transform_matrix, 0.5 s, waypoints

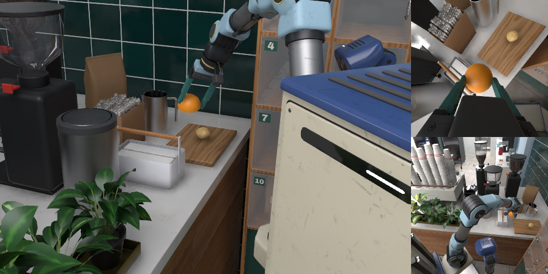R 141 -720 1155, 20 -42 -89, -93 20 -31, 58. Camera 687 459 1604, -41 -82 -40, -90 44 3
matrix: -0.306 -0.930 0.201 0.141 -0.887 0.202 -0.416 -0.720 0.347 -0.306 -0.887 1.155; gripper: 0.058

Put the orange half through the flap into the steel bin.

matrix: 0.195 -0.936 0.293 0.321 -0.813 -0.321 -0.485 -0.669 0.548 -0.143 -0.824 1.227; gripper: 0.051
